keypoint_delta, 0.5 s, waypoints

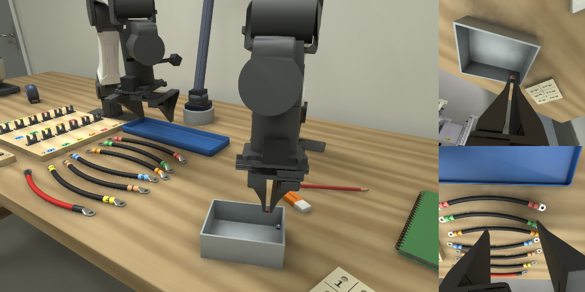R -150 238 685, 2 100 3, 94 -1 -33, 75. L 69 261 363, -3 98 -21, 99 1 -13, 7. Camera 344, 0 42 91, 100 0 0

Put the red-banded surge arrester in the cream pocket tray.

R500500500 L582510436502500500510500495
